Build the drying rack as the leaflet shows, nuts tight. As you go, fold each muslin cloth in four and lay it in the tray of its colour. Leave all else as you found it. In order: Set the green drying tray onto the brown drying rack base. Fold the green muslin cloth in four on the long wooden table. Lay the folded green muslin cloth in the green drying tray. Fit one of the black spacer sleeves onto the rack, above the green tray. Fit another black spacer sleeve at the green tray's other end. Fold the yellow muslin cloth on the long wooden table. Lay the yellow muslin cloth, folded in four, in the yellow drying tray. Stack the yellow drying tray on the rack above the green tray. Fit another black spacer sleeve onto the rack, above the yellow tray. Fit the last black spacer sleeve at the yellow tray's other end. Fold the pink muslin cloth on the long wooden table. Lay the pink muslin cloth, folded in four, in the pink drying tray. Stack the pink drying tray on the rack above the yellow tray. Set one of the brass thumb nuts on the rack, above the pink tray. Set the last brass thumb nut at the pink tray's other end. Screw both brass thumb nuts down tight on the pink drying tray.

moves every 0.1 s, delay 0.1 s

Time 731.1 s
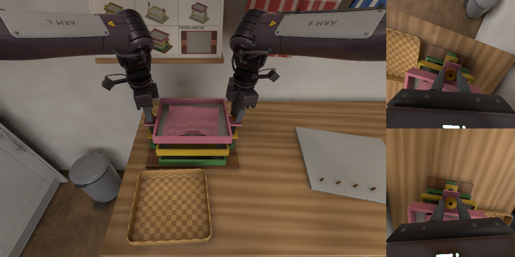C547 R538603358500600500516500401029e577516295 L462603358500600500484500599028e423515294 E500547

R500499499501546500500e499505503 L500499498500545500500
R500499499500546500500e497502502 L500499498500546500500e504501502
R500499499500543500510e496500501 L500499498501543500510
R500499499500527500504 L500499498500527500504e502504503
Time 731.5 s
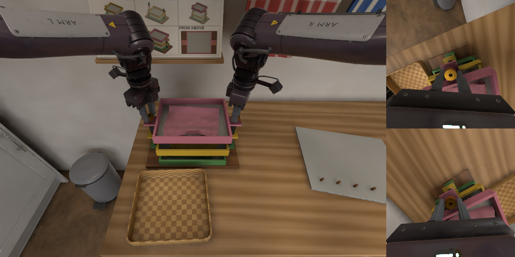C547 R538603358500600500449500414029e578519296 L462603358500600500551500586028e424514294 E500547

L500499498500509500500
hold
R500500498501500500500
hold
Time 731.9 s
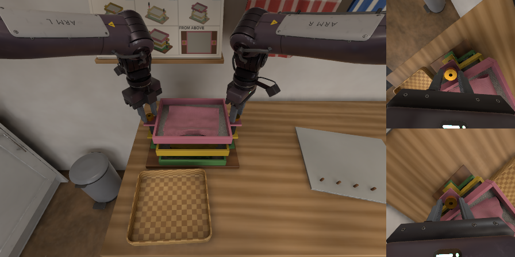C547 R538603359500600500436500423038e578518296 L462603358500600500564500577032e424514294 E500547

hold
hold
R500499499500497500500 L500500499500497500500
R500499498500480500500 L500499499500481500500
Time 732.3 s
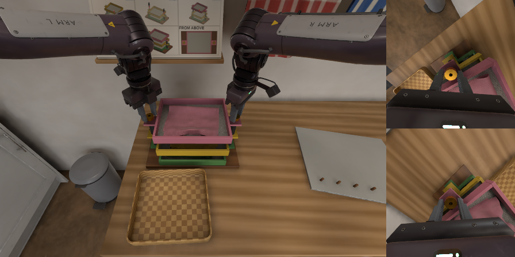C547 R538603359500600501437501423033e579518296 L462603358501600500563500578032e424514294 E500547

R500499498500463500500e491491498 L500499499500463500500
R500500498500456500500 L500499498500455500500
R500499499500454499500 L499500498500454500500
R500499499500454499500e494499501 L499500499500454500500e502506504
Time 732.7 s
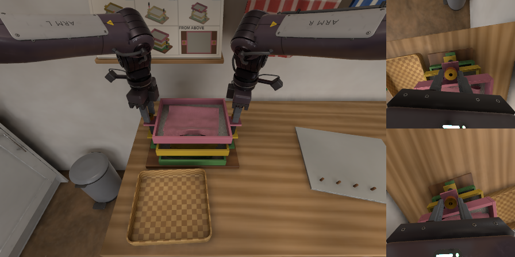C547 R538603359500600501477500403033e577515295 L462603358500600500522500597032e422517295 E500547

R500499499500454500500 L500500499500454500500e505501502
R501500498500455500500e497502502 L501498499500455500500e504501502
R500499498500458500500 L501499498500458500500e504501502
R500500498500473500500e498503503 L500499498500473500500
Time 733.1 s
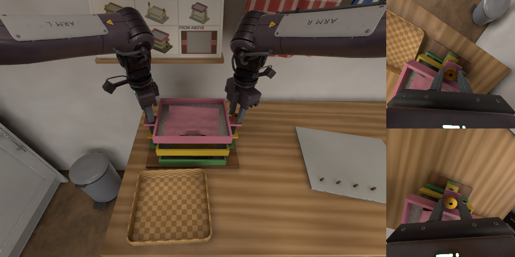C547 R538603359500600500545500411033e576514294 L462603358500600500455500589032e421518296 E500547

hold
hold
R500499499500500500484 L500500499500500500484
hold
hold
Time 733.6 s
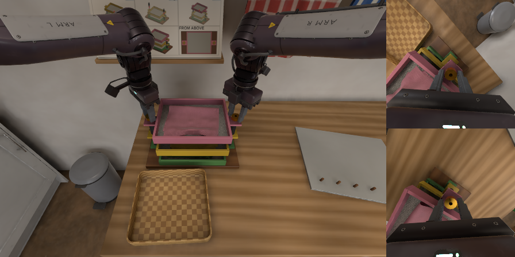C547 R538604359500600500565500424033e576514295 L462603358500600500435500576032e421518296 E500547

hold
hold
hold
R500499499501504500500 L500499498500503500500
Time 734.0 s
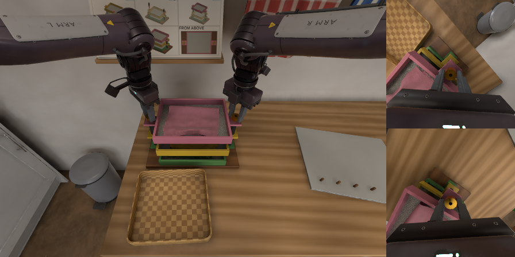C547 R538603358500600500565500424029e576514295 L462603358500600500435500576029e421518296 E500547

R500499499501520500500 L500499498500520500500
R500499499500537500500 L500499498500537500500
R500499499500544501500 L500499498500544500500e509491498
R500499499500545501500 L500499498500546500500
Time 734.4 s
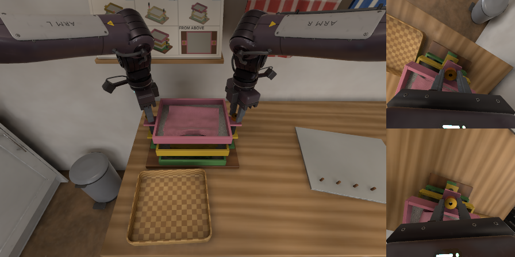C547 R538603358500600500532500405029e577516295 L462603358500600500467500594029e422517295 E500547

R500499499500546500500e499507504 L500499498500546500500e507497500
R500499499500546500500e497503502 L500499498500546500500
R500499499500546500500e497502502 L500499498500546500500e504501502
R500499499500543500510e496500501 L500499498501542500510
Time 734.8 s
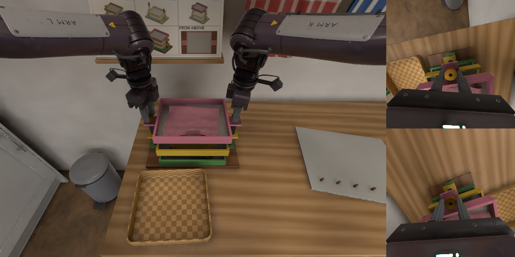C547 R538603358500600500464500407029e578519296 L462603358500600500536500593029e424514294 E500547

R500499499500527500504 L500499498500526500504
L500499498500510500500
hold
hold
